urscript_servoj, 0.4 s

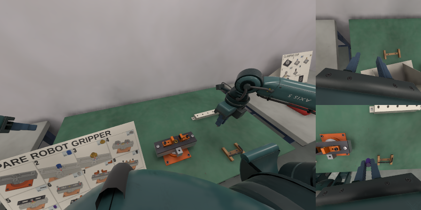R joints 110 94 -111 131 -93 90 26, 304 -376 1051, 1 -1 -100, 19 -98 1, 15. L joints 111 85 -109 114 -93 62 13, 467 376 1104, 47 -15 -87, -30 -95 1, 48. Torso joints 492. Base. Head -17 43. Camera 109 -24 1425, 70 -22 -68, -29 -96 0
servoj([1.9216, 1.6379, -1.9397, 2.2838, -1.6168, 1.5662, 0.4610]) # right
rq_move(221) # right
servoj([1.9360, 1.4751, -1.8988, 1.9879, -1.6317, 1.0850, 0.2334]) # left
rq_move(145) # left
set_torso([0.492])
set_base([0.000, 0.000, 0.0000])
set_head([-0.2987, 0.7494])

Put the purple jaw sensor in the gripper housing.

servoj([1.8776, 1.5561, -1.9382, 2.4107, -1.6224, 1.5256, 0.3555]) # right
rq_move(255) # right
